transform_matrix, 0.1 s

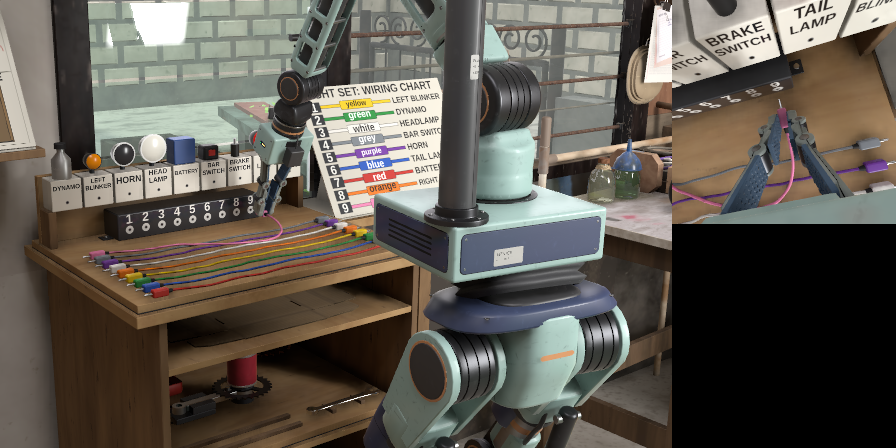R 596 131 59, 42 8 -90, 17 -99 -1, 12. Camera -1146 883 530, 85 -45 -26, -46 -89 1
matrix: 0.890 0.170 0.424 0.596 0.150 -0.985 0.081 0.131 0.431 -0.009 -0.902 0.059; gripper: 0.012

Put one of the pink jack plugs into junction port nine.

matrix: 0.890 0.169 0.423 0.598 0.149 -0.986 0.081 0.130 0.430 -0.009 -0.903 0.058; gripper: 0.000
